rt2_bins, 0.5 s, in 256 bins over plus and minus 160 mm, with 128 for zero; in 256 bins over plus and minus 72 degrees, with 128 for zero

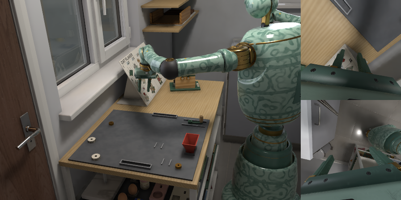R 324 -464 209, 1 0 -100, -86 50 0, 110. L 543 426 116, 9 9 -99, 49 86 13, 38. Base. Camera -637 1408 772, 68 -59 -43, -67 -74 -5

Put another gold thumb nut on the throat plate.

0 128 128 128 128 128 128 0 117 222 114 122 119 188 166 128 128 128
